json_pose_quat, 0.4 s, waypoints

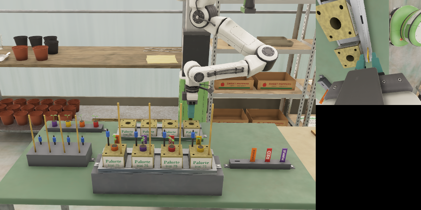R 569 -57 89, 0 0 -100, -100 -2 0, 22. Base. Camera 1905 -155 738, -91 -4 -41, -5 100 0
{"arm": {"position": [0.569, -0.057, 0.089], "rotation": [0.001, 0.715, -0.699, 0.000], "gripper": 0.022}, "base": [0.000, 0.000, 0.000]}

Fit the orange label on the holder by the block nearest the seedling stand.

{"arm": {"position": [0.593, -0.039, 0.150]}}
